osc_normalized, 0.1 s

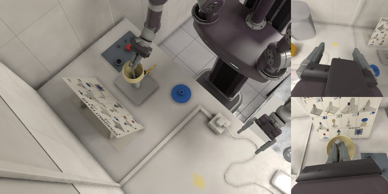R 433 -299 253, 74 12 -66, 16 -99 -1, 11. L 348 334 350, 84 -10 -53, -12 -99 0, 94. Base. Camera 758 218 1506, -19 -26 -95, -73 69 -4

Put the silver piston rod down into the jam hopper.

[0.000, 0.000, 0.000, 0.000, 0.000, 0.000, 1.00, 0.000, 0.000, 0.000, 0.000, 0.000, 0.000, -1.00, 0.000, 0.000, 0.000]
